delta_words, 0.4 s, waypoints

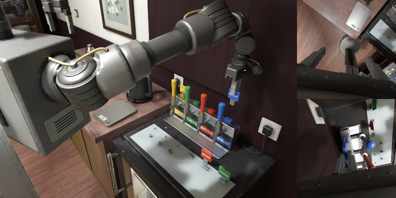R 347 459 775, -1 100 0, -81 0 -59, 8. L -385 207 932, 0 100 0, 87 0 -50, 110. Base. Camera 766, -2 53 85, 100 4 0

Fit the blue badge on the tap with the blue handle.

R down 67 tipaway 0 close 3 L near 1 B500500500
